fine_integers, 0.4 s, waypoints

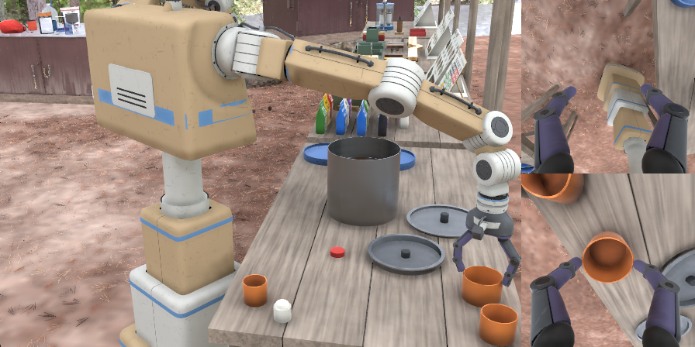R 260 -705 62, 0 1 -100, -15 99 1, 78, tips 0 -48 146, 0 46 147. L 390 279 253, 0 0 -100, 35 -94 0, 99, tips 0 58 146, 0 -57 147. Base. Camera -807 -1217 722, 62 70 -36, 74 -67 -3
25975,-70493,6203,2325,-31296,-124,7795,0,-4811,14593,0,4644,14656,38990,27851,25348,-30925,-5505,75,9854,0,5796,14591,0,-5719,14695,0,0,0

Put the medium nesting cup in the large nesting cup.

26012,-70525,5736,2199,-31349,-15,7508,0,-4697,14591,0,4461,14657,38989,27872,25345,-30940,-5509,77,9899,0,5810,14588,0,-5752,14691,-15,-24,4
